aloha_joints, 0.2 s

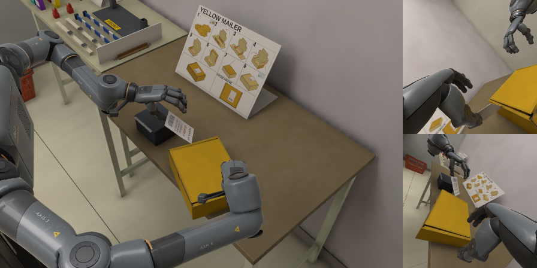R joints 58 69 -60 68 -47 66 103, 627 -243 984, 7 16 -99, 28 95 17, 63, tips 17 7 123, 27 86 125, 6 86 124, -16 86 121. L joints 28 68 -56 130 -21 -43 88, 555 89 987, 60 -23 -77, -71 28 -64, 63, tips 17 -6 123, 27 -86 125, 6 -86 124, -16 -86 121. Torso joints 627. Base. Camera 378 -811 1833, 20 67 -72, 96 -29 0
[0.494, 1.192, -0.971, 2.268, -0.365, -0.755, 1.538, 0.66, 0.017, -0.006, 0.123, 0.027, -0.086, 0.125, 0.006, -0.086, 0.124, -0.016, -0.086, 0.121, 1.018, 1.206, -1.046, 1.184, -0.818, 1.145, 1.800, 0.65, 0.017, 0.007, 0.123, 0.027, 0.086, 0.125, 0.006, 0.086, 0.124, -0.016, 0.086, 0.121, 0.627, 0.000, 0.000, 0.000]

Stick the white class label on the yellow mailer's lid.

[0.508, 1.201, -0.944, 2.315, -0.348, -0.805, 1.528, 0.67, 0.017, -0.005, 0.123, 0.027, -0.086, 0.125, 0.006, -0.086, 0.124, -0.016, -0.087, 0.121, 0.883, 1.347, -0.992, 1.450, -0.818, 0.977, 1.808, 0.65, 0.017, 0.007, 0.123, 0.027, 0.087, 0.124, 0.006, 0.086, 0.124, -0.016, 0.086, 0.121, 0.627, 0.000, 0.000, -0.001]
